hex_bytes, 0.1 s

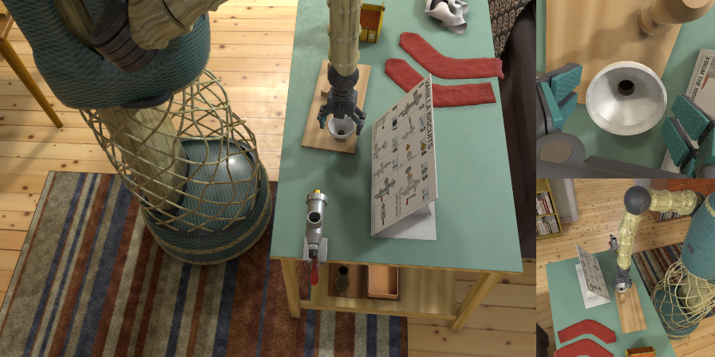R 102 1413 1014, 0 100 -1, 96 0 -28, 100. Base. Camera 1489, -8 86 51, 100 9 0

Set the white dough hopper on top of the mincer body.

7FA7FF8218008008001C6800800800
